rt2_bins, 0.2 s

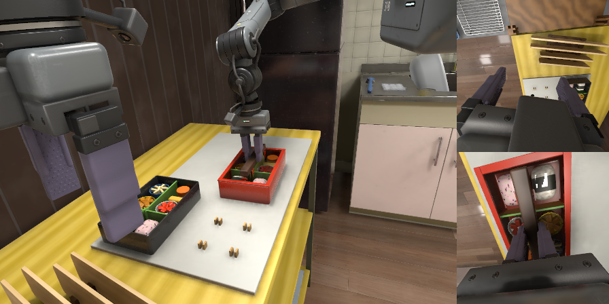R 366 -110 937, -6 3 -100, 99 -13 -6, 21. L 419 420 1151, 0 0 -100, 90 -43 0, 94. Base. Camera 244 593 1279, 24 -88 -41, -97 -23 -8

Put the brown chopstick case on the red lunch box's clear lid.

0 127 127 126 128 117 128 206 128 128 128 128 128 128 0 128 128 128
